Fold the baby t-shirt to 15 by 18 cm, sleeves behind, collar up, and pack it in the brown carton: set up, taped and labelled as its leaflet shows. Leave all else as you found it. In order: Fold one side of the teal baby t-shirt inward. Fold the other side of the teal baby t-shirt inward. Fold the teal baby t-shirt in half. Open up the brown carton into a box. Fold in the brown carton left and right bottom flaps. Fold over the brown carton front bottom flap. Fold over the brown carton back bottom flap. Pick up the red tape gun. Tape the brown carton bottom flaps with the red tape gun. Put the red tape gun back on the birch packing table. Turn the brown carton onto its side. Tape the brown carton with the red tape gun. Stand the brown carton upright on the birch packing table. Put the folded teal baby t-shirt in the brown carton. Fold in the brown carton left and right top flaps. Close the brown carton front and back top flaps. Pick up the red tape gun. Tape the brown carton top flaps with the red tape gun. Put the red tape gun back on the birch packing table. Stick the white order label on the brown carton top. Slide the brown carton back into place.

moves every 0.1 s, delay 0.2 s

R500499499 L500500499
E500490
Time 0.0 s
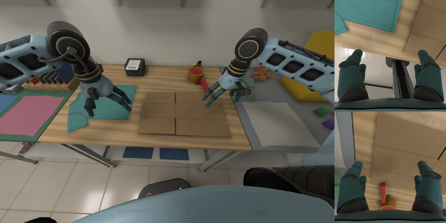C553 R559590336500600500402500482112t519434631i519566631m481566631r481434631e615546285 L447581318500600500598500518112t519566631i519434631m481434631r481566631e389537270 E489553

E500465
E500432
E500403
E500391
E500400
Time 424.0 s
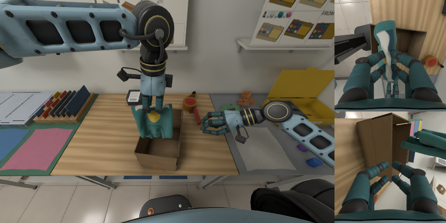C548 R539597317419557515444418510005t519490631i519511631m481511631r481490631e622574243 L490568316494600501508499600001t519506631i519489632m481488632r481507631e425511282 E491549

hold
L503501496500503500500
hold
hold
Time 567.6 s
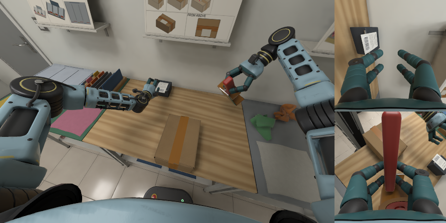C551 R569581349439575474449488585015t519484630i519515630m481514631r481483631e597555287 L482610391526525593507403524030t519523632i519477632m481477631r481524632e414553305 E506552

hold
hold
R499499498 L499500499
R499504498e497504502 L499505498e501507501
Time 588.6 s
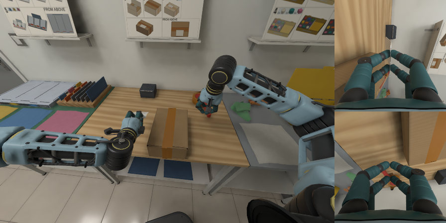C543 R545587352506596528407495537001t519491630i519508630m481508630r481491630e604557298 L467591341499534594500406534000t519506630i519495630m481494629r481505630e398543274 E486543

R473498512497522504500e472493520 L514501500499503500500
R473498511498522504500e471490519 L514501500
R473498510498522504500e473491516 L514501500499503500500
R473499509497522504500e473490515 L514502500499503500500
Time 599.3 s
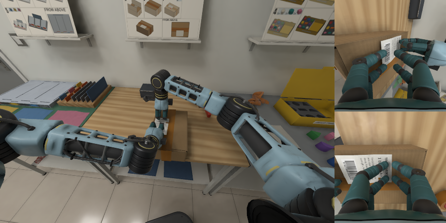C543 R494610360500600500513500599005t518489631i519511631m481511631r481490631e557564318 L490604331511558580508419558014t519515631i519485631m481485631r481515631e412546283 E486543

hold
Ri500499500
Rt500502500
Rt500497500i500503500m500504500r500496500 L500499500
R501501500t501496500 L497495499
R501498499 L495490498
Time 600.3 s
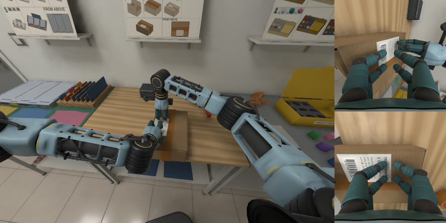C543 R494609360500600500514500599013t519485631i519514631m481514631r481486631e557564317 L488601330511559580508419558014t519515631i519485631m481485631r481515631e411544281 E486543

R499494494 L479481499499499500500
R499496492 L476483501
R499498489e502497501 L473485501
R499499486 L471485502
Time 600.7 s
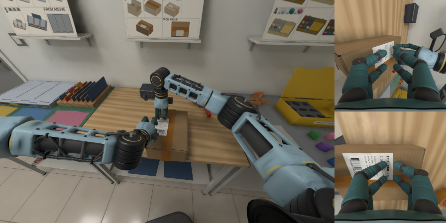C543 R494607359500600500514500599013t519485631i519515631m481514631r481485631e557563317 L482594330511559580508419558014t519515631i519485631m481485631r481515631e405540278 E486543

R498499485 L469486502499499500500
R498498484 L468487503
R498499484 L466488504
R498499484 L465489504499499501500
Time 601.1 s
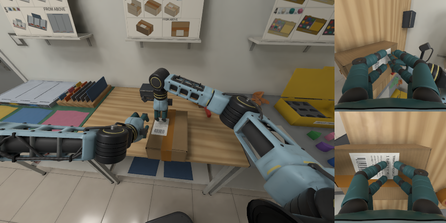C543 R493606355500600500514500599013t519486631i519515631m481514631r481485631e559562317 L473590331511560580507420559014t519515631i519485631m481485631r481515631e396537270 E486543

R498501484 L464490505
R498502485 L463492505
R499504488 L463493505499499500500
R500506491 L464495505
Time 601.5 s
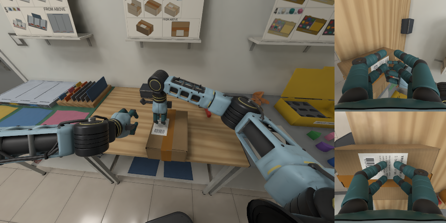C543 R492606350500600500514500599013t519486631i519515631m481514631r481485631e561563317 L461586333510561579507420560014t519515631i519485631m481485631r481515631e388537261 E486543

R500507495 L467496505
R501507497 L471497505500499500500
R501507499 L476498505
R501506499 L480499504
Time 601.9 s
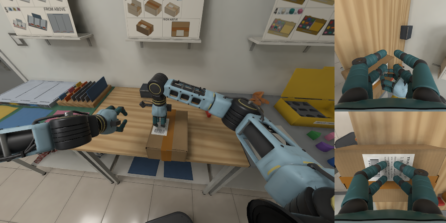C543 R492608347500600500514500599013t519486631i519515631m481514631r481485631e562564317 L450585335509561578507421561014t519515631i519485631m481485631r481515631e382538252 E486543

L488499502
hold
Rt500499500
R501503500 L500500500
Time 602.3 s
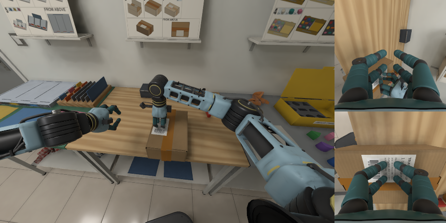C543 R492609347500600500514500599013t519486631i519515631m481514631r481485631e562565317 L443584337509561579506421561014t519515631i519485631m481485631r481515631e379540247 E486543

hold
Rt500497500i500501500m500502500r500498500
Rt500484500i500515500m500516500r500485500
R501503499t500470499i500531499m500532499r500469499
Rt500457497i500544497m500544497r500457497
R501504499t499462495i500541495m500540495r500460495
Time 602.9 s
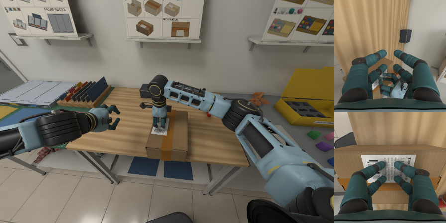C543 R492610348500600500514500599024t519479631i519519630m481520631r481480631e562565317 L443585337509561579506421561014t519515631i519485631m481485631r481515631e379540246 E486543

Rt500485499i500532494m500530494r500470494
Rt500504502i500517496m500502500r500494500
R500500499t500511503i500494502m500490503r500509503
R500501499t500512503i500485505m500486504r500514504
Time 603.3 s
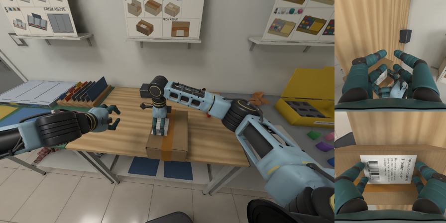C543 R492611347500600500514500599106t518441628i519562627m481563627r481438627e562566317 L443585337509561579506421561014t519515631i519485631m481485631r481515631e379540246 E486543

R501503499t500511502i500484505m500490503r500511503
Rt500508502m500492502r500507502
R501504501t500512501i500484502m500483502r500516502
Rt500518501i500475501m500474500r500525501
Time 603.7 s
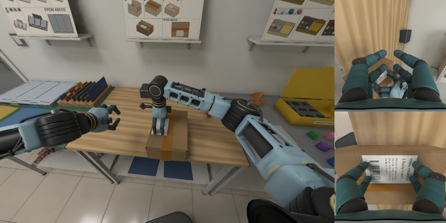C542 R492610347500600500513500599090t518447630i519553630m481553630r481447630e561566317 L443584337509561579506421561014t519515631i519485631m481485631r481515631e379540247 E486543

Rt500520500i500472500m500471499r500529500
R501505500
R501505498t500505500i500487500m500485499r500513500
Rt500495501i500497501m500495500r500502501
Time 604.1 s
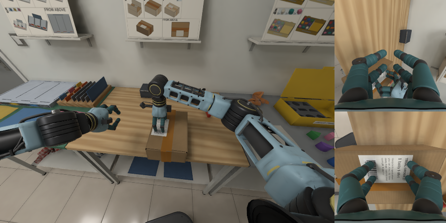C543 R492610348500600500514500599062t518462631i519541632m481541632r481461632e561565317 L443585337509561579506421561014t519515631i519485631m481485631r481515631e379540247 E486543

R501504497t500491501i500502500m500501500r500496501
R501503497t500490500i500505500m500503500r500493500
Rt500491500i500507500m500505500r500490500
Rt500493500i500508500m500506500r500488500
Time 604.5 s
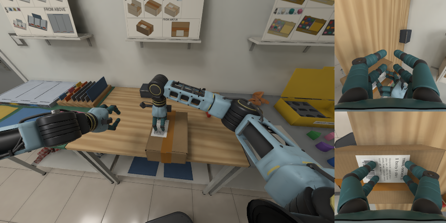C543 R492609348500600500514500599061t518461632i519538632m481538632r481466632e561565317 L443585337509561579506421561014t519515631i519485631m481485631r481515631e379540246 E486543

R501504499t500498500i500504500m500504500r500493500
Ri500504500m500503500r500495500
Ri500503500m500502500r500496500
Rt500499500i500504500m500502500
Rm500502500r500495500
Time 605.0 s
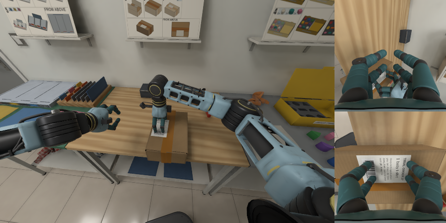C543 R492610348500600500514500599072t518454631i519542632m481544632r481458631e561565317 L443585337509561579506421561014t519515631i519485631m481485631r481515631e379540247 E486543

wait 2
Rm500502500
R501504501
R501504503i500505500
R502504505
R502504507
R502504510
R503504511
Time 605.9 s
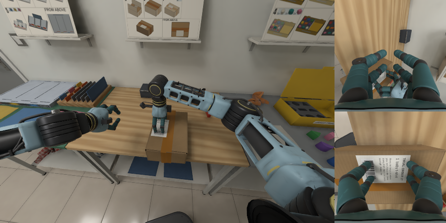C542 R492610348500600500513500599073t518452631i519542632m481547632r481453631e561565317 L443584337509561579506421561014t519515631i519485631m481485631r481515631e379540247 E486543

R503504512m500500499
R503504512
R503504513
R503504513
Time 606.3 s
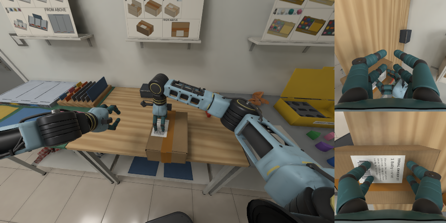C542 R492610351500600500513500599074t518452631i519542632m481547632r481453631e561565318 L443585337509561579506421561014t519515631i519485631m481485631r481515631e379540247 E486543

R503504513
R503504513
R504504513
R504504513
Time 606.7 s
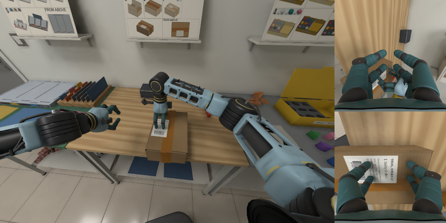C542 R493610355500600500513500599074t518452631i519542632m481547631r481452631e559565318 L443585337509561579506421561014t519515631i519485631m481485631r481515631e379540247 E486543

R504504513
R503504513
R503504513
R503504512
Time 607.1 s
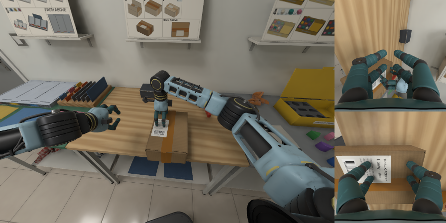C542 R493610359500600500513500599074t518452631i519542632m481547631r481452631e558564318 L443585337509561579506421561014t519515631i519485631m481485631r481515631e379540247 E486543

R503504511
R503504509
R503504508
R503505507
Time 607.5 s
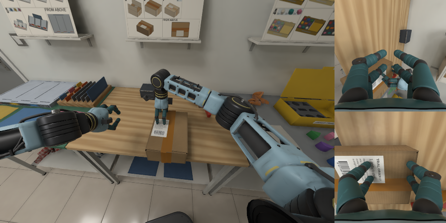C542 R494610363500600500513500599074t518452631i519542632m481547631r481452631e556563318 L443585337509561579506421561014t519515631i519485631m481485631r481515631e379540247 E486543

hold
R502504503
Ri500501499
Rt500506501i500496500m500495501r500508501
